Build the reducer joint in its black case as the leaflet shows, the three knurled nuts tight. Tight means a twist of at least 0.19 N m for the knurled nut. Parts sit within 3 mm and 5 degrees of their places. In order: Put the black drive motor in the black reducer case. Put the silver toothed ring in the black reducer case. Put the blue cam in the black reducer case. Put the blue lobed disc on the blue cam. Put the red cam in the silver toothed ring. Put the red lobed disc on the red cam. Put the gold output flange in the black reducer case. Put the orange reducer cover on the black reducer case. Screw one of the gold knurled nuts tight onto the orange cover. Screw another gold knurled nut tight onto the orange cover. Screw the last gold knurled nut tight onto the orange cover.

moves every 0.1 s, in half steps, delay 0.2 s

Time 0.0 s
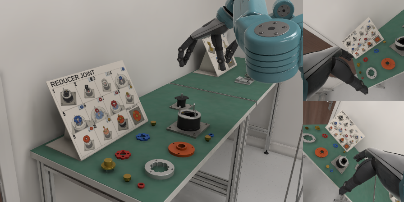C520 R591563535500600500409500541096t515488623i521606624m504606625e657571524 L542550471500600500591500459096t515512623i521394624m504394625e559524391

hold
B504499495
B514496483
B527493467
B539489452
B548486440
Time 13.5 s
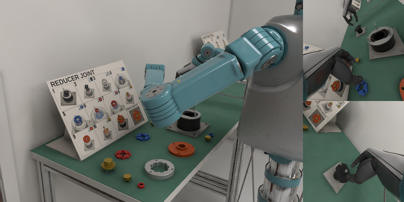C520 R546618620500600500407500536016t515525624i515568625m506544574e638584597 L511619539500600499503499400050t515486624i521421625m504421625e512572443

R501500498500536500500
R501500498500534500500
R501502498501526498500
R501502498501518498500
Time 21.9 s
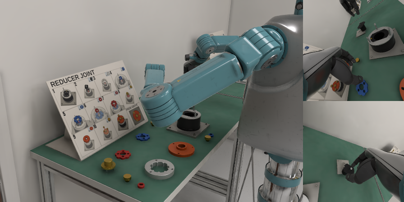C520 R551606602500600500462500592016t515525624i515569625m506544574e628557608 L511619539500600499503499400050t515486624i521421625m504421625e512572443

R514532554500476500500
R510532539500482500500
R505532523500490500500
R504528512502496501500
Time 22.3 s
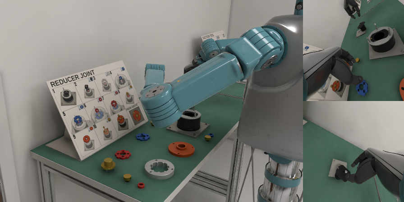C520 R554614614501600500444501583016t515525624i515569625m506544574e638559612 L511619539500600500503500400050t515486624i521421625m504421625e512572443

R500518503
R499508502
hold
hold
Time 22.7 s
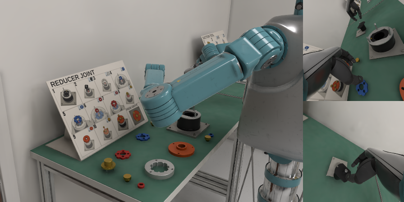C520 R554617615500600500443500583016t515525624i515569625m506544574e639561612 L511619539500600499503499400050t515486624i521421625m504421625e512572443

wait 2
R500502500
R496510499
R493520500500502500500
R493530500
R497534500
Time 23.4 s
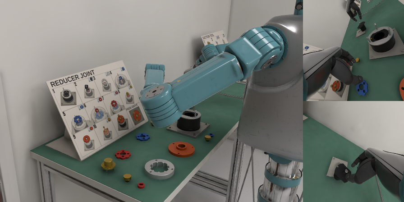C520 R553619615500600500444500583016t515525624i515569625m506544574e639562611 L511619539500600499503499400050t515486624i521421625m504421625e512572443

R500528500
R500518500
R500510500
hold
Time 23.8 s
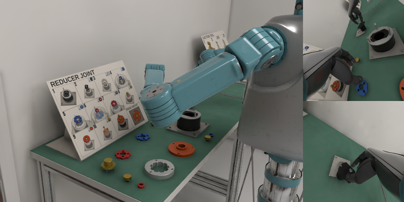C520 R553625615500600500444500583016t515525624i515569625m506544574e638565610 L511619539500600499503499400050t515486624i521421625m504421625e512572443

hold
R500500500t500502500i500497500
Rt500504500i500495500
Rt500504500i500495500
Rt500504500i500495500
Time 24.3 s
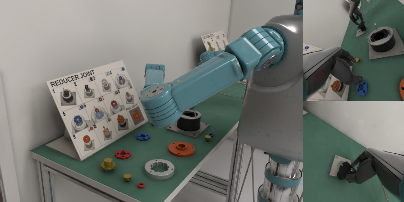C520 R553625615500600500444500583013t515527624i515566626m506544574e638565610 L511619539500600499503499400050t515486624i521421625m504421625e512572443

Rt500503500i500495500
Rt500503500i501495500
Rt500503500i501495500
Rt500503500i501495500
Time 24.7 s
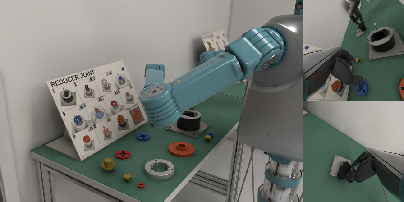C520 R553625615500600500444500583007t515530624i515561626m506544574e638565610 L511619539500600499503499400050t515486624i521421625m504421625e512572443

Rt500504500i501494500
Rt500504500i501494499
Rt500501500i500497499
Rt500505498i500493497m500500499
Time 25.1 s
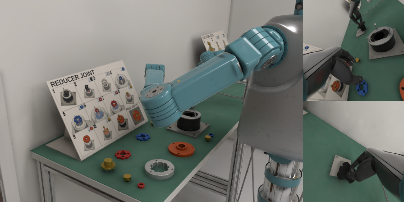C520 R553625615500600500444500583001t515533624i516556626m506544574e638565610 L511619539500600499503499400050t515486624i521421625m504421625e512572443

Rt501510497i502489496m500500497
Rt501513496i502487495
Rm500500497
Rt502511496i502489496m500500497
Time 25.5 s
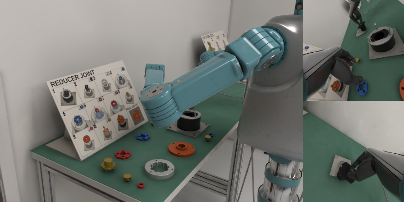C520 R553625615500600500444500583000t515534624i517554625m506544572e638565610 L511619539500600499503499400050t515486624i521421625m504421625e512572443

R500498500t502507498i501493498m500500497
R500490500t502505499i501495499m500500497
R500482500i501494498m500500497
R500472500m500500497
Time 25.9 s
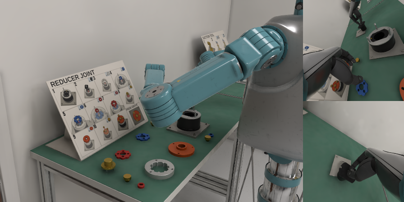C520 R553625615500600500444500583000t515534624i516555626m506544569e638565610 L511619539500600499503499400050t515486624i521421625m504421625e512572443

R500466500m500501498
R500468500t502508498i501493498
R500474500t502509497i501492497m500501498
R500486500t502510497i501490497
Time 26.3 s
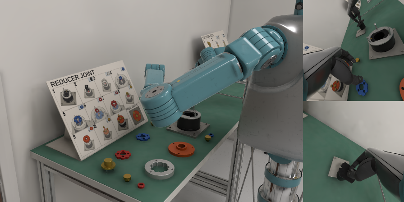C520 R553619615500600500444500583001t515534624i517554626m506544565e638562611 L511619539500600499503499400050t515486624i521421625m504421625e512572443

Rt502511497i502489496
R500500500t502512496i502488495m500500499
Ri502487495
Rt502513496
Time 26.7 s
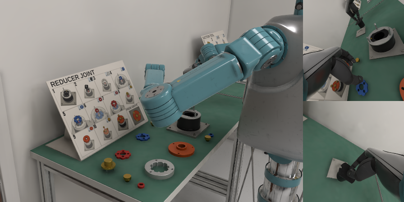C520 R553617615500600500444500583000t515535624i517554626m506545564e638561611 L511619539500600499503499400050t515486624i521421625m504421625e512572443

hold
hold
R493494493500506500500
R485490482500512500500
